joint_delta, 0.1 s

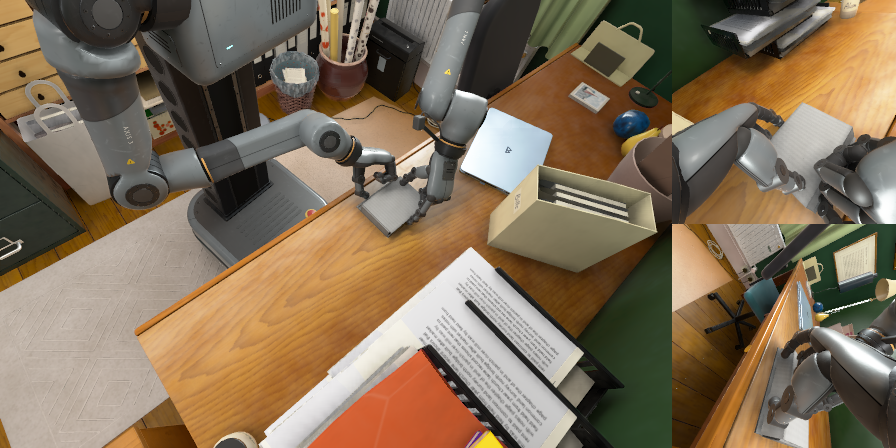R joints 2 19 -68 111 -17 -49 -6, 371 102 687, 50 -5 -86, 25 97 9, 40, tips 16 8 117, 27 86 119, 6 44 75, -13 41 66. L joints 55 69 -91 118 66 -30 39, 445 122 699, -37 -15 -92, -79 57 22, 52, tips 19 -5 124, 29 -103 123, 6 -45 65, -14 -43 57. Torso joints 569. Base. Camera 567 -362 1378, -26 40 -88, 74 66 8

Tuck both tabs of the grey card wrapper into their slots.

R507504506494522503496501t498500500i500501501m500500500r500500500 L504495495496521504474483t499493500i499519503m500500499r500500499 B500500500
